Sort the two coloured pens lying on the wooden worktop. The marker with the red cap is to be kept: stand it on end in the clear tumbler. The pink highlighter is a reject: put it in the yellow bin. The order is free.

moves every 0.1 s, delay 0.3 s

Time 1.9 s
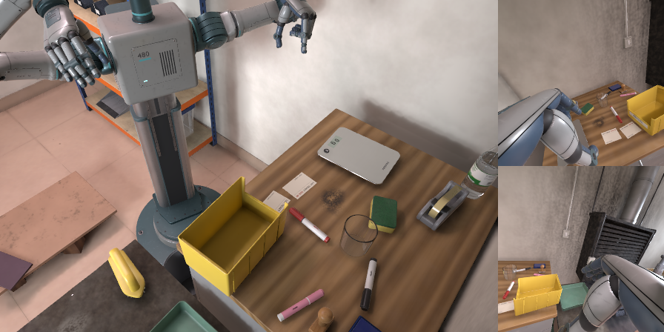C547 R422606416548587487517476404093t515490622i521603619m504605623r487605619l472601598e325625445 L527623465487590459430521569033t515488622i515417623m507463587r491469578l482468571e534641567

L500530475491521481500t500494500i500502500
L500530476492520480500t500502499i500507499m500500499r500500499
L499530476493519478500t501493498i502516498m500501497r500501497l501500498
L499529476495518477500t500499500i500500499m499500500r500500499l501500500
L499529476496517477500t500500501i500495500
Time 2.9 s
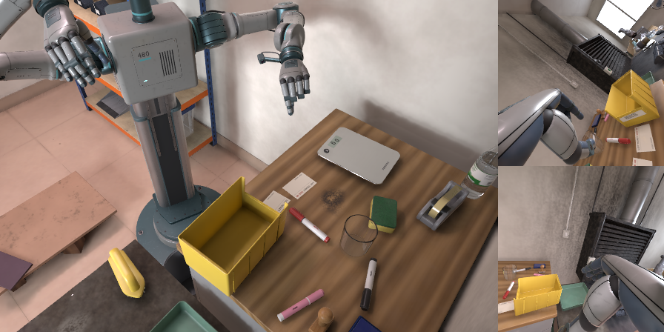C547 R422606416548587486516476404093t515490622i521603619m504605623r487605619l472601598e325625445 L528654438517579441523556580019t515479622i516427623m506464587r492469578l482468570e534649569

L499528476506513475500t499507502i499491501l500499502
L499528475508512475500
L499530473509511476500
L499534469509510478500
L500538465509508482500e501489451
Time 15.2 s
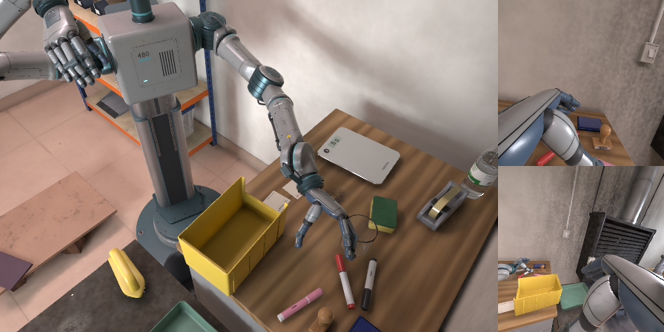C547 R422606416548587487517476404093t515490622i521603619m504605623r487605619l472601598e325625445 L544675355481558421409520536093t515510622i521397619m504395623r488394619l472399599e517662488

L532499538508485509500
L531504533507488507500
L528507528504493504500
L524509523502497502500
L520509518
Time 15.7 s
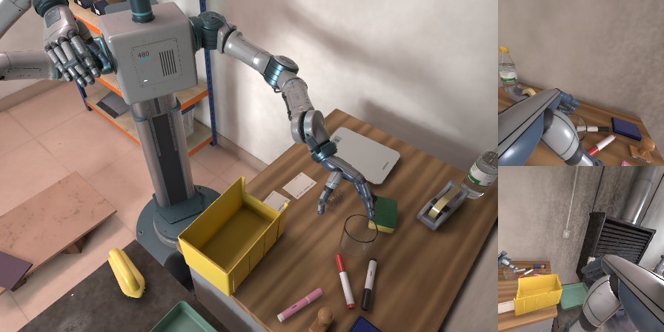C547 R422606416548587487517476404093t515490622i521603619m504605623r487605619l472601598e325625445 L560672376492566425401502512093t515510622i521397619m504395623r488394619l472399599e527661500

L514507513
L507504506
hold
hold
hold
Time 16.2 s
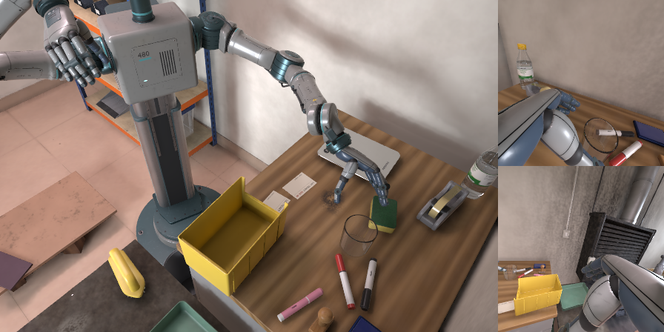C547 R422606416548587486517476404093t515490622i521603619m504605623r487605619l472601598e325625445 L570676385493567426400500510093t515510622i521397619m504395623r488394619l472399599e531661507

L500510495
L500521489
L499526484
L498525482
L498520483
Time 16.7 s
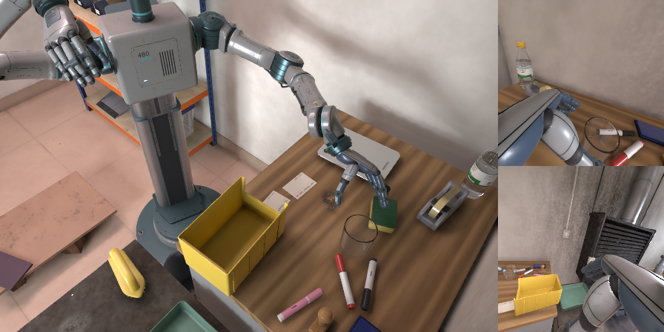C547 R422606416548587486516476404093t515490622i521603619m504605623r487605619l472601598e325624445 L570682382493567426400500510093t515510622i521397619m504395623r488394619l472399599e530662505

L498515484
L499512486
L499511488
L499506493
L500502497
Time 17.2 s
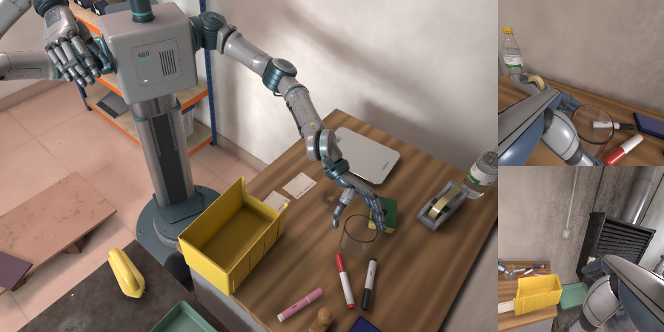C547 R422606416548587486516476404093t515490622i521603619m504605623r487605619l472601598e325624445 L569691374493567426400500510093t515510622i521397619m504395623r488394619l472399599e523663495

hold
hold
Lt500494500i500505502m500507500r500506500l500504502
Lt500488500i500511503m500513500r500512500l501508504
Lt500488500m500513500r500512500
Lt500489500i500497499m500513500r500511500l500506503
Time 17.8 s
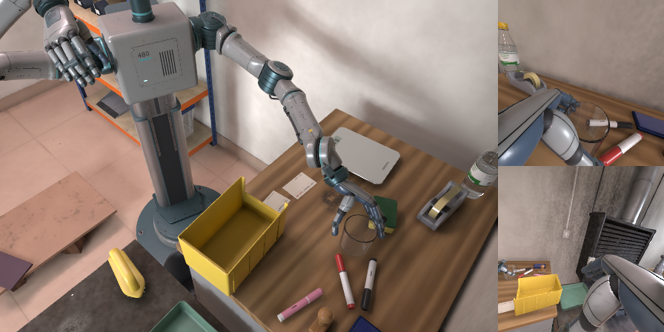C547 R422606416548587486517476404093t515490622i521603619m504605623r487605619l472601598e325624445 L569692372493567426400500510093t515510622i521397619m504395623r488394619l472399599e521663493

Lt500490500m500505500r500509500l500508503
Lt500501500m500501500r500504500l500503501
Lt500495500i500518503m500502500r500507500l500507502
Lt501488500i500523504m500505500
Lt501481500i500521503m500507500
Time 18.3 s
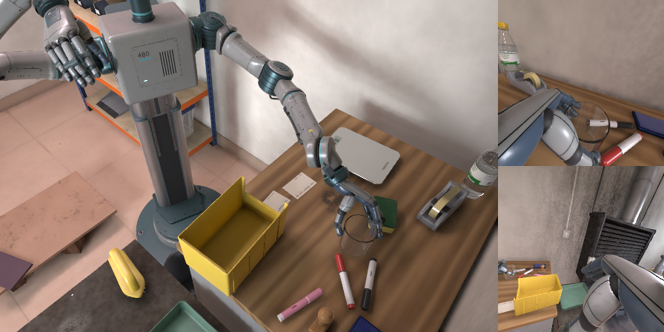C547 R422606416548587486516476404093t515490622i521603619m504605623r487605619l472601598e325625445 L568692372493567426400500510078t515497622i521399620m504409623r488412620l472411604e521663493

Lt501479499i499512501
Lt501477499m500503500
Lt501479499i499510501m500502500
Li500511501r500502500
L500500500
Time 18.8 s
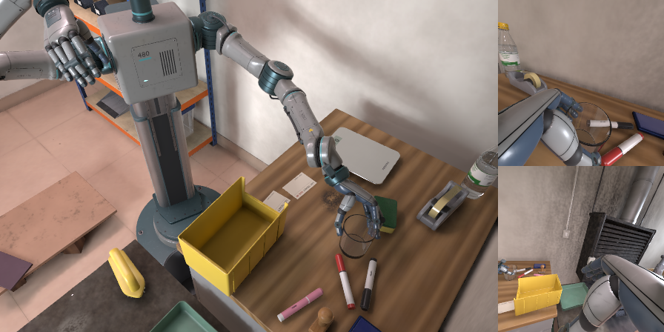C547 R422606416548587486517476404093t515490622i521603619m504605623r487605619l472601598e325625445 L569692372493567426400500509072t515498622i521410622m504413623r488417620l472416606e521663493

L502498500
L505495501
L510493502
L513493503
L514495504
L514497504
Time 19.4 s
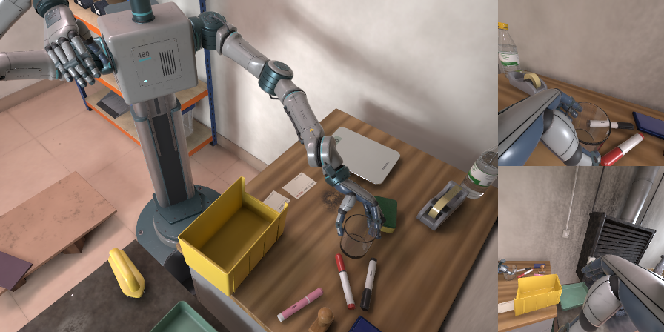C547 R422606416548587487516476404093t515490622i521603619m504605623r487605619l472601598e325625445 L570691372493567426400500510072t514498623i521409622m504412623r488416620l472416606e521662493

L512501503
L510503503
L507504502
L504504501
hold
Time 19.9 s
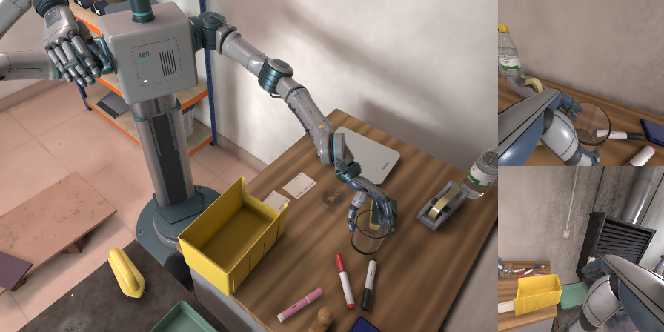C547 R422606416548587486517476404093t515490622i521603619m504605623r487605619l472601598e325624445 L577691374493567426400500510072t514498623i521409622m504412623r488416620l472416606e520660491

hold
hold
L501501500t502485500i500508501r500502500l500501500
Lt500495500i500503500m500501500r500501500l500500501
Lt499501500i500499500m500499500r500499500l500499500
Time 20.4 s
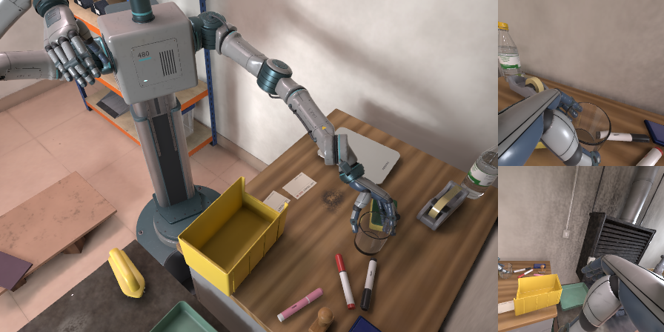C547 R422606416548587486517476404093t515490622i521603619m504605623r487605619l472601598e325624445 L579692374493567426400500510072t515498623i521409622m504412623r488416620l472416606e520660491

Lt499503500i500497500m500496500r500496500l500497499
Lt499505499i500496499m500494500r500494500l500496499
Lt500514499i500487496m500485500r500480500l500487495
Lt500511499i500487496m500486500r500484500l500487495
L499500500t500506500l500490495
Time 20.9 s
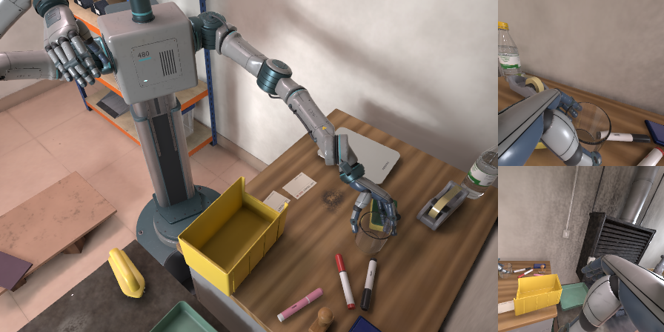C547 R422606416548587486517476404093t515490622i521603619m504605623r487605619l472601598e325624445 L579692374493567426400500510078t515501623i521405622m504410623r487414620l472414605e520660491

Lt500499500i500499500r500496499l500494497
Li500503501
Lr500498500
Lr500499500
hold
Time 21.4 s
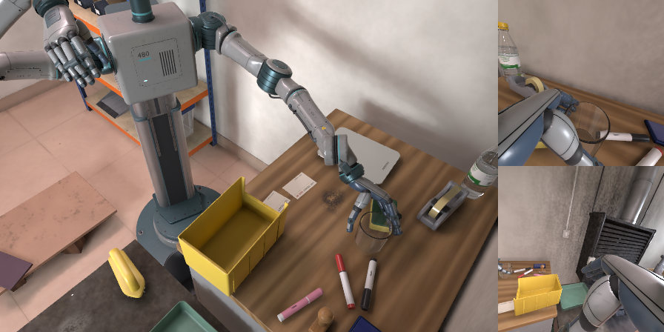C547 R422606416548587486516476404093t515490622i521603619m504605623r487605619l472601598e325625445 L579692374493567426400500510093t515510622i521395619m503395623r487395619l472399599e520660491

L500499501
L501492508
L501484516e519505524
L501476524
L499472526
L498470523
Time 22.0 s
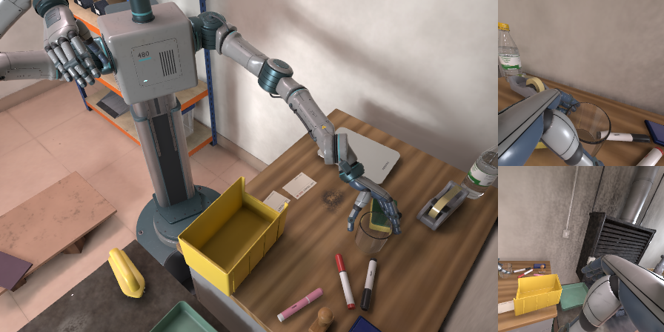C547 R422606416548587487517476404093t515490622i521603619m504605623r487605619l472601598e325625445 L579690376493567426400500509093t515510622i521396619m503395623r487395620l472399599e524661496

L496473518
L496477514
L497482510
L498490505e502499504
Le500501500
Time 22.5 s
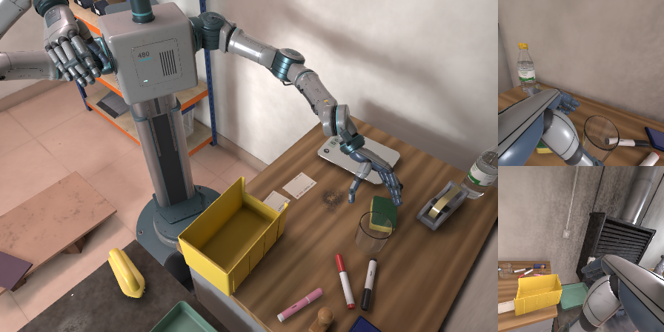C547 R422606416548587487517476404093t515490622i521603619m504605623r487605619l472601598e325625444 L578675388493567426400500509093t515510622i521396619m503395623r487395619l472399599e533659510

hold
hold
hold
Li499500500m500506500r500501500
Li497500500m500528499r500518503l500506503
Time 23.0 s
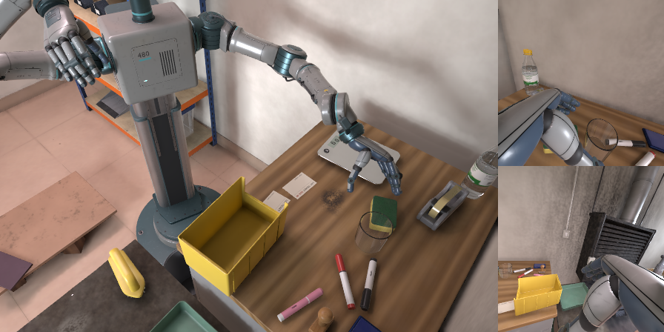C547 R422606416548587487516476404093t515490622i521603619m504605623r487605619l472601598e325625445 L577672390493567426400500510093t515510622i521396619m503395623r487395619l472399599e533659511

Li496500500m501549487r501548495l502529507
L500500500i496501500m502554474r502562475l507555495
Lm502540467r503551462l509557474
Lr502527465l507538467
Lm501507488r502509480l504515478
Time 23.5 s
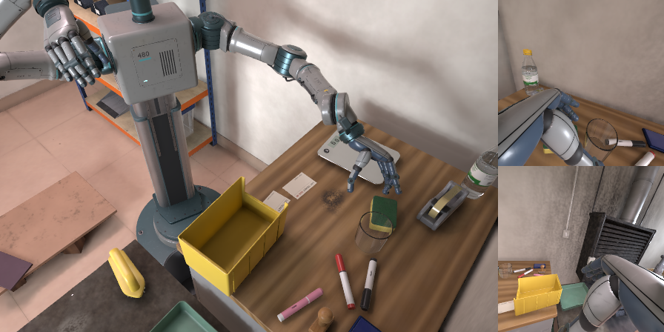C547 R422606416548587486517476404093t515490622i521603619m504605623r487605619l472601598e325625445 L577672390493567426400500510071t515510622i517397619m505451606r489452607l476442602e533659511

Lm501502495r501502493l502503493
L499500499t500494500i499505502r501501496l502501496
L490501492500498499500t500488500i499510503
L479502484500497499500t500489500
L468503476500494498500t500490499i500511502e487505477
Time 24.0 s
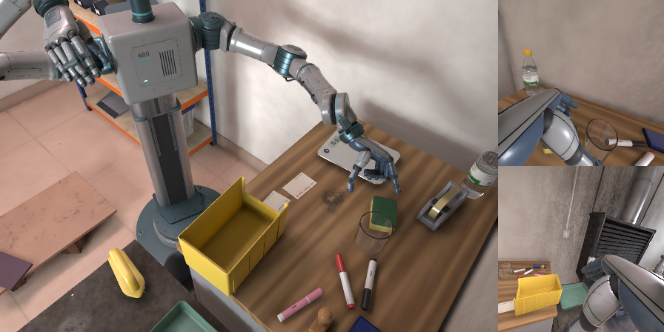C547 R422606416548587486517476404093t515490622i521603619m504605623r487605619l472601598e325625444 L577672390493567426400500509060t515506622i515400620m506463587r491468580l481467573e533659511

L463503473501492496500t500489500i500511502
L464503473501492496500t500489500i500510501
L469502476500492496500t500491500i500512501
L475502482500494498500t500494500i500514500
L481501486500497499500t500496500
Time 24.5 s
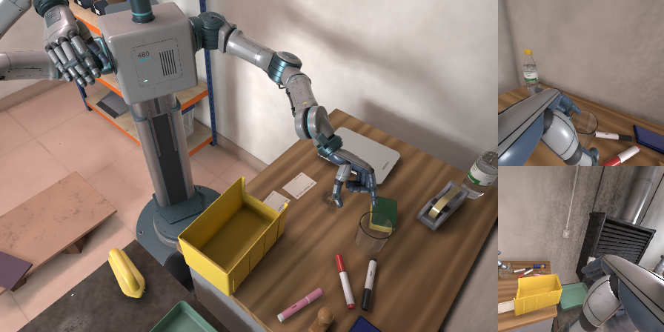C547 R422606416548587486516476404093t515490622i521603619m504605623r487605619l472601598e325624445 L562673378504568427400505499036t515490622i515415623m507463587r492469578l482468571e526659499

L490501492t500496500
Lt500494500
Lt500492500
Lt501497499i501506499m500501499r500500499l501500499
Lt500496500i500501500m499500500
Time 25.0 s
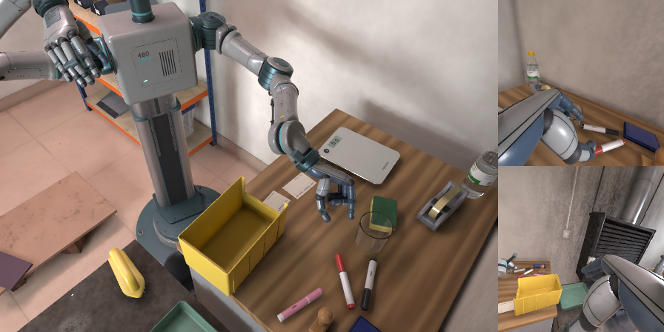C547 R422606416548587486517476404093t515490622i521603619m504605623r487605619l472601598e325625444 L554674372510568427400507493020t515481622i515429623m507463587r492469578l482468571e520659491

R500502500 L499502500t500493498i500506499m500501499r500500499e499505499
R500507500e500507500 L500507500t499499500i499497500m500500501e499510499
R500515500e500515500 L500515500t500495499i500503500m500500499e499516500
R500522500e499521500 L500522500t500502501i500496501m500500501e500520500
R500525499e498523501 L500526500t501496499i501502500m500500499e500522500
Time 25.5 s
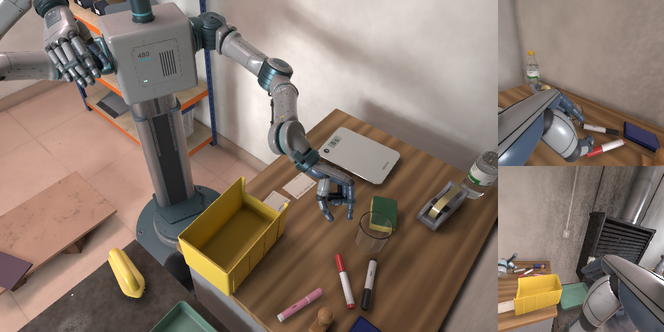C547 R422607416548587486516476404093t515490622i521603619m504605623r487605619l472601598e325626445 L554675372510568427400507493010t515473621i515434622m506464586r492469578l482468570e520661491

R500524499e499522501 L500524500t500503501i500497500m500500501e500521500
R500521500e500521500 L500521500e500520500
R500519501e501519500 L500518500e500519499
R500514501e502517499 L500514500t500501500e500518499
R500506500e503509499 L500506500e500511499
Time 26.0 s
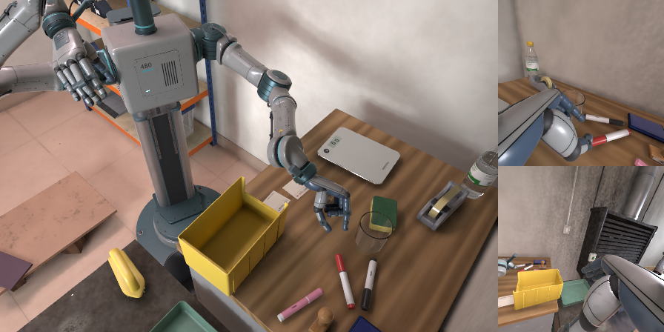C547 R422620416548587487516476404093t515490622i521603619m504605623r487605619l472601598e325638445 L554689372510568427400507493013t515475622i516430623m506464587r492469578l482468570e520672491

L500501500
R500500500
hold
hold
L503510491501500500500t500501500i500499500
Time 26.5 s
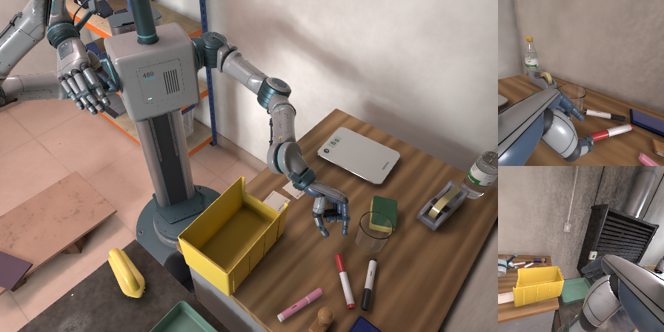C547 R422623416548587486517476404093t515490622i521603619m504605623r487605619l472601598e325642444 L554691372510568427400507493014t515475622i515430623m506464587r492469578l482468570e520677491

L506519483501499501500
L507522481501499501500
L506521483
L504517487
L502515491
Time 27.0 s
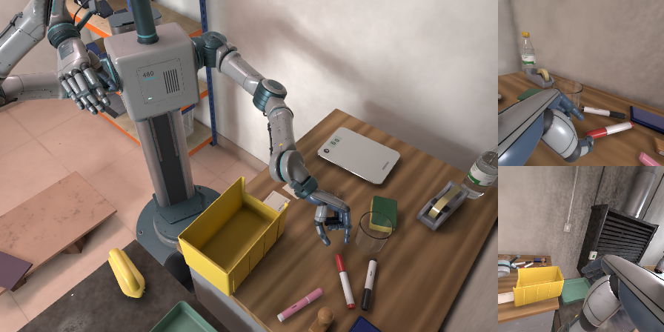C547 R422623416548587486516476404093t515490622i521603619m504605623r487605619l472601598e325642444 L556698366509569428400506493015t515476622i515429623m506464587r492469578l482468570e514676485

L502512494
L501509495
hold
hold
hold
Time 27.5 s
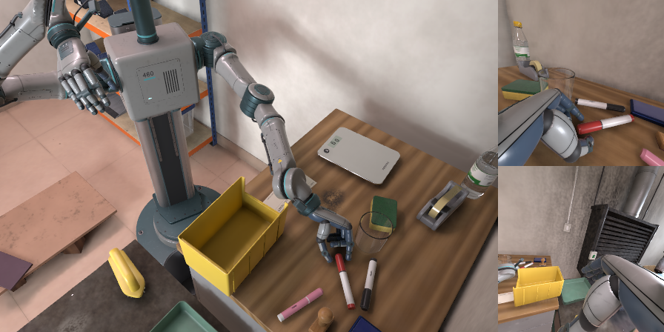C547 R422623416548587486516476404093t515490622i521603619m504605623r487605619l472601598e325642444 L557705361509569428400506493014t516475621i516429623m506464587r492469578l482468570e505674478

Lt498497500i499502500
hold
Lt499496500i500502500
L501502500t499496500i501503500
Li500503500
Lt498497500
Lt498497500i500503499
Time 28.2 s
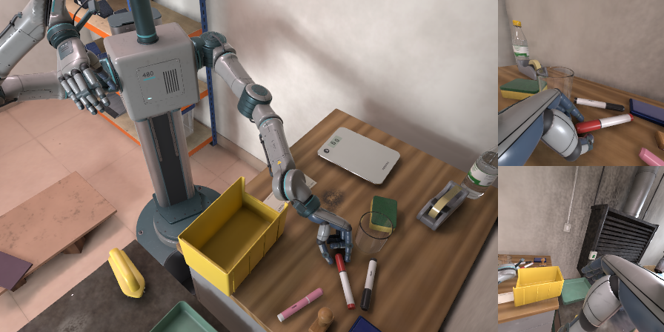C547 R422623416548587486516476404093t515490622i521603619m504605623r487605619l472601598e325642444 L557706361509569428400506492009t517472622i515432623m506464587r492469578l482468570e505674478

Lt498496500i501504499
Lt498501500i500502500
Li500498501
hold
Li500502500
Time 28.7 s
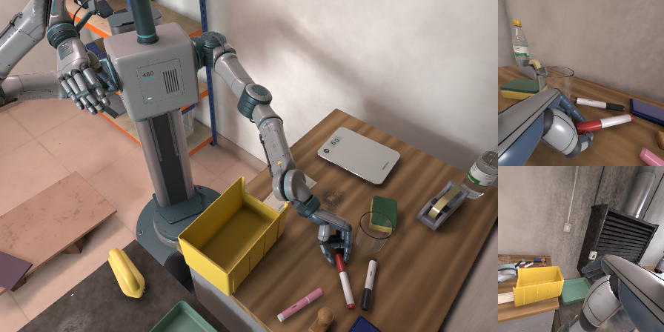C547 R422623416548587486516476404093t515490622i521603619m504605623r487605619l472601598e325642444 L557706361509569428400506492004t517469622i516437622m506464587r492469578l482468570e505674478

Li500504499
Li501505499
Li500502500
Li499494501
Lt499490497i501504499m500501498r500501498l501500499
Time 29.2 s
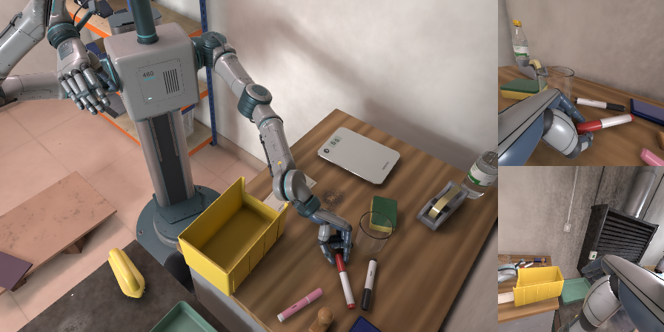C547 R422623416548587486517476404093t515490622i521603619m504605623r487605619l472601598e325642444 L557706361509569428400506492004t517470622i516438622m506464587r492469578l482468570e505674478

Lt500477492i503519494m500502496r500501496l501501496
Lt502471487i505528490m500502496r500501496l502501496
Lt501481493i503519495m500502496r500501496l502501496
Lt500490497i502510498m500502496r500501496l502500496
Li502511497m500502496r500501496l501501496
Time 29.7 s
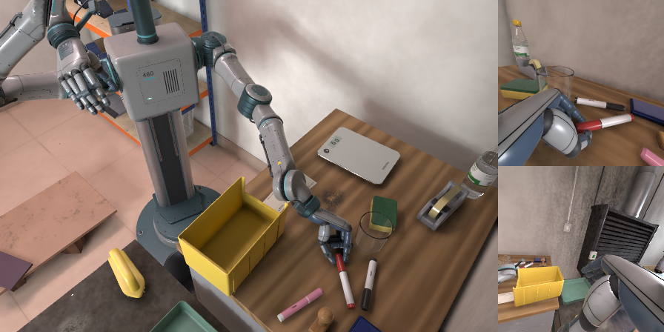C547 R422623416548587486517476404093t515490622i521603619m504605623r487605619l472601598e325642444 L557706361509569428400506492000t517465621i516438622m506465585r492469575l482468568e505674478

Lm500501496r500501496l501501496
Lm501501496r500501496l501501496
Lm501501496r500501496
Lm500501496r500501496
L499499500501501500500
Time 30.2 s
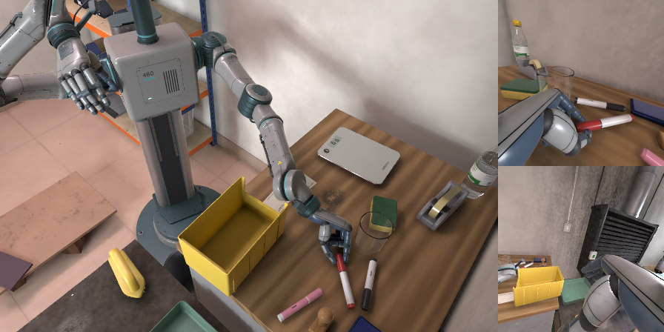C547 R422623416548587486517476404093t515490622i521603619m504605623r487605619l472601598e325642444 L557706361509569428400506492000t517465621i516437622m506468579r492471570l483470561e505674478

L497497500502503500500m500500497r499500497l500499499
L497497500502505500500
L497499500501507500500
L496500500500509500500m500499498r500500497l500499499
L496500499500510500500
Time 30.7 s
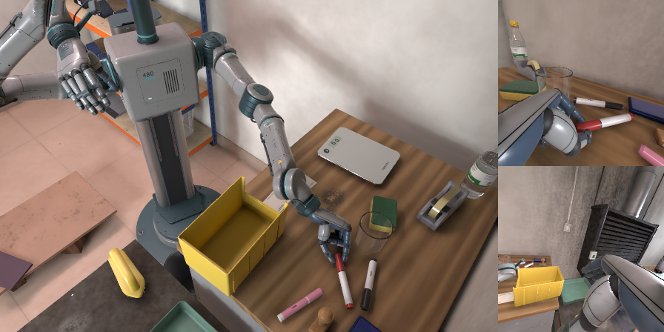C547 R422623416548587487517476404093t515490622i521603619m504605623r487605619l472601598e325642444 L556705361507570429400506497000t517466621i516438622m507468573r492472566l483470558e506674479

L496501499500510501500
L496501499500510501500t501489496m500500498r500499498
L497500500500509500500
L497500500500507500500
L497500503500505500500
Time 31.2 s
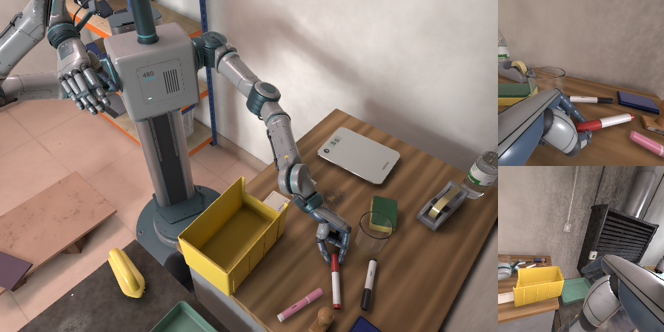C547 R422623416548587487517476404093t515490622i521603619m504605623r487605619l472601598e325642444 L553705361494570429401505514000t517466621i516438622m507468571r492472564l483469556e512676484

L496500506500505500500
L496500508500505500500
L496501509500505501500
L496501508500505501500
L496500508500505500500
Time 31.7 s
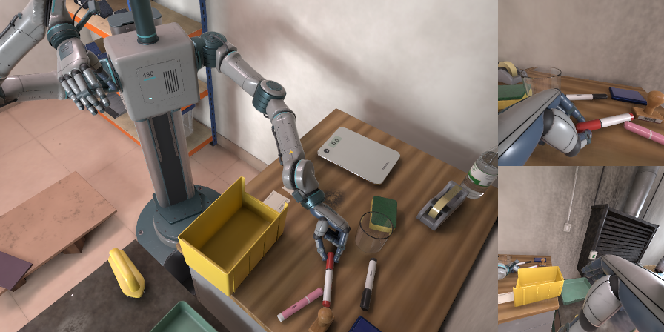C547 R422623416548587487517476404093t515490622i521603619m504605623r487605619l472601598e325642444 L551705363487570430403506524000t517466621i516438622m507468570r492471563l483469556e518677489

L496500507500506500500
L496500507500507500500
L496500506500507500500
L496501505500506500500t502489496i501510498l501500501
L497501504500505501500
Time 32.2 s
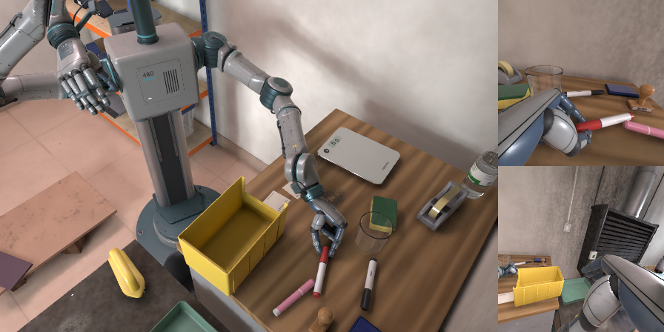C547 R422623416548587487517476404093t515490622i521603619m504605623r487605619l472601598e325642444 L549705367479570432406506534000t517466621i516438622m507468570r492471563l483469556e523679495

L498500503500504501500
Lt501486496i502513497
hold
hold
L500500500
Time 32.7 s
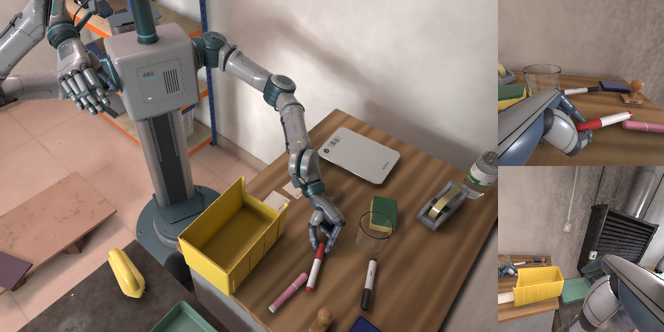C547 R422623416548587486517476404093t515490622i521603619m504605623r487605619l472601598e325642444 L547705369474570434409505542000t518466622i516438622m507468570r492471563l483469556e525679498

L500500500500500499500
L500500498500502497500
L501500496499504496500
L501499493498506495500
L501499492497507493500
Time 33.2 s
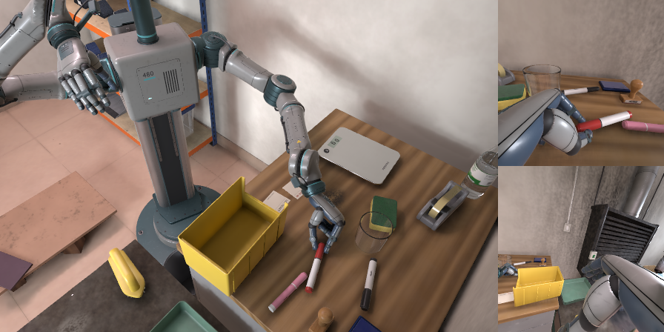C547 R422623416548587486517476404093t515490622i521603619m504605623r487605619l472601598e325642444 L547705369474570434410507543000t518466622i516438622m507468570r492471563l483469556e525679498

L500500492497507492500
L501500493497507493500
L501500492497507493500
L501500492496507493500t501485494
L498500492496507493500
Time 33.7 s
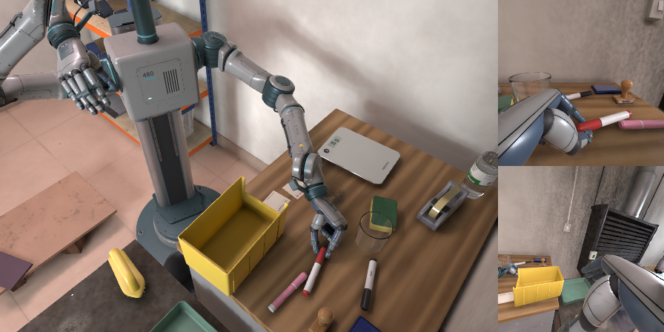C547 R422623416548587486516476404093t515490622i521603619m504605623r487605619l472601598e325642444 L548705365475570434418521554000t518466622i516439622m507468570r492471563l483469556e524678496

L496500492496508494500t501482492i502515496
L495500491496508494500t500485494i501512497
L495500491496507494500
L494499492497507495500
L493500494497508496500
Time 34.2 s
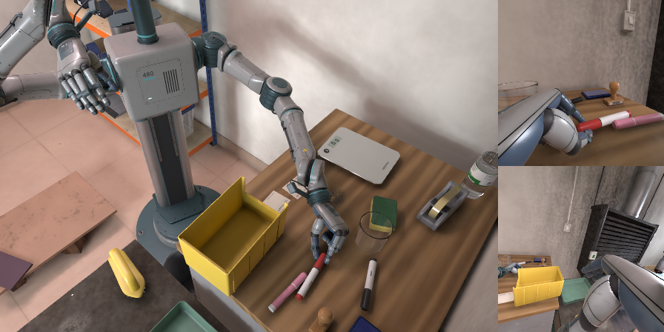C547 R422623416548587486516476404093t515490622i521603619m504605623r487605619l472601598e325642444 L547704361474569432429534562000t518465622i516438622m507468570r492471563l483469556e521678493

L491500494498508497500
L491500495499508498500
L490500496500508499500
L490500498501508501500
L492501502503506504500
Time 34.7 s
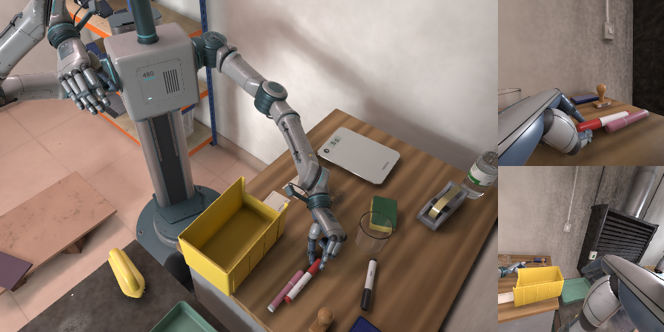C547 R422623416548587486516476404093t515490622i521603619m504605623r487605619l472601598e325642444 L542704357468568434441541570000t518466622i516438622m507468570r492471563l483469556e516680488

L494502506505504506500
L497501508506502505500
L498501507506501504500
L498501505505501504500t500482493i502515496
L498501504503501503500t500484494i502513497
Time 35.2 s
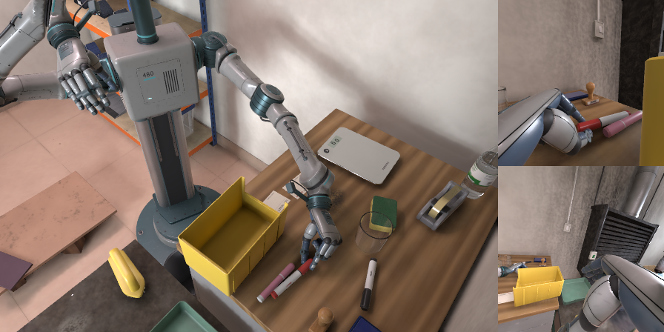C547 R422623416548587486517476404093t515490622i521603619m504605623r487605619l472601598e325642444 L538704359458569441445532577000t518465622i516438622m507468570r492471563l483469556e515680487

Lt500485494i502512497
L500501501501500501500
hold
hold
hold
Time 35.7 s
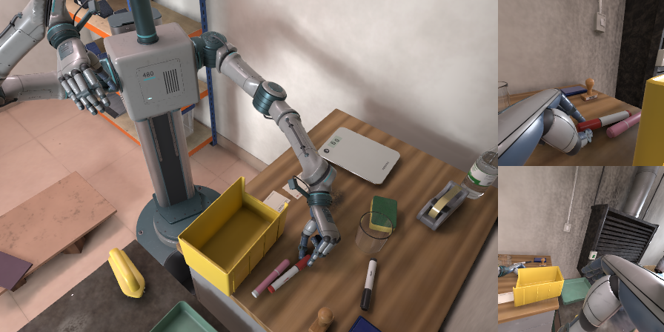C547 R422623416548587486517476404093t515490622i521603619m504605623r487605619l472601598e325642444 L537704361454570445444526579000t518465622i516438622m507468570r492471563l483469556e517679488

hold
L500492500
L501482500
L502470501
L503462502499500498500e506487504
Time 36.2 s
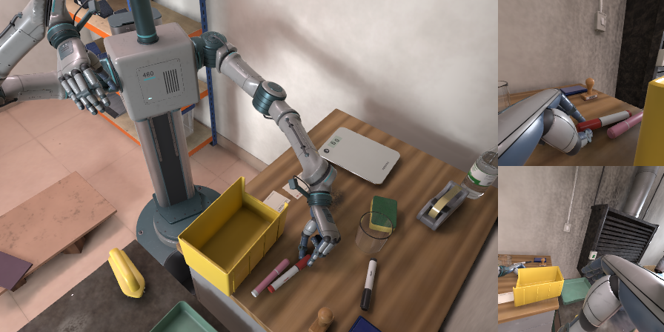C547 R422623416548587486516476404093t515490622i521603619m504605623r487605619l472601598e325642444 L537704361454570445444526579000t517466622i516438622m507468570r492471563l483469556e517678488

L503458503494500492500
L504457504490499485500
L504462504488499479500
L504469505488499476500
L503473504491500474500t501481492i502514496e510494515
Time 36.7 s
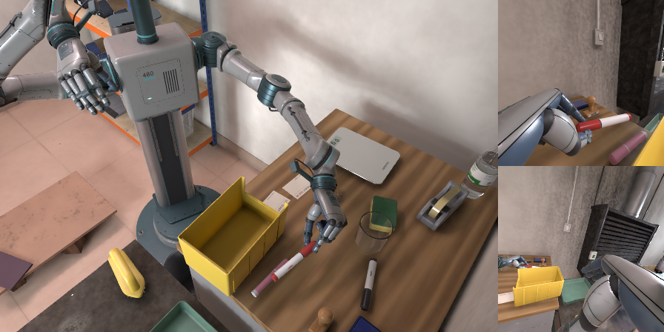C547 R422623416548587487517476404093t515490622i521603619m504605623r487605619l472601598e325642444 L539682362466570437449542575000t517466622i516438622m507468570r492471563l483469556e522672493

L504474504493500473500t501484494i502511497e507495510
L506475505496499472500
L508476506500499472500t502483493i503517496
L509476506503499472500t502486494i502515496
L511476506506499472500t501487495i501515496
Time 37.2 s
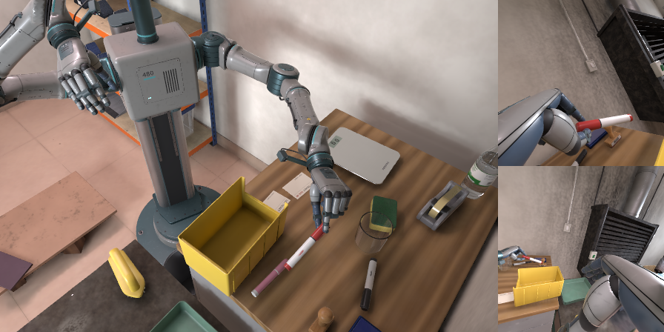C547 R422623416548587487516476404093t515490622i521603619m504605623r487605619l472601598e325642445 L543669364499570428474569567000t517464621i516436622m507468570r492471563l483469556e528667500

L513478507509499473500i501513497
L515480508512498475500e497481498
L517482509515498476500e494482496
L518485508517499478500t502482493i502515496e491481493
L520486509519499480500t502483493i502514496e489480489
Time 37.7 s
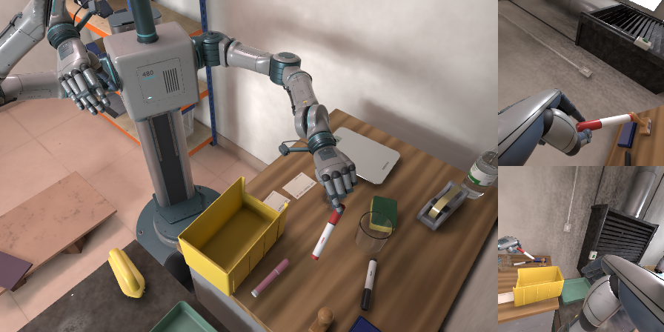C547 R422623416548587486517476404093t515490622i521603619m504605623r487605619l472601598e325642445 L550657368537569438508564576000t517465622i516438622m507468570r492471563l483469556e528657500

L520488509521498482500t503481492i503517495e484481485
L521489510520498486500t503479491i504521494e480483481
L524490511518499489500t503476489i504524492
L527493514513499493500t503474487i504527490
L527497515508499496500t504472485i503530488
